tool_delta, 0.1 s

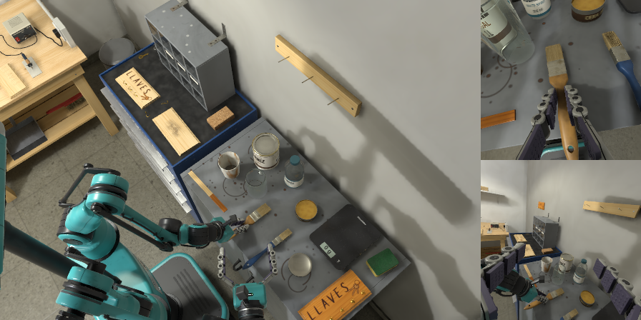R -82 1089 325, -7 7 99, 100 5 7, 116. L -126 1482 530, 51 77 39, 61 0 -79, 16. Camera 1509, -8 87 48, 100 9 0

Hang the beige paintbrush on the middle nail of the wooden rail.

R502500500500500500500 L501500499500500500484
